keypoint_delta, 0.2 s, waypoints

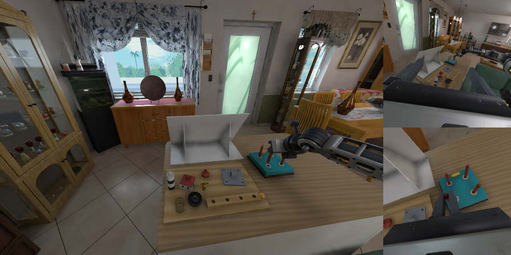R 365 351 470, 1 71 71, 100 1 -3, 10. L -308 95 178, 82 7 57, 56 5 -82, 110. Base. Camera 494, 0 45 89, 100 0 0

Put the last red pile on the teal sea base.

R513513510520499502499499500 L500500500 B500500500
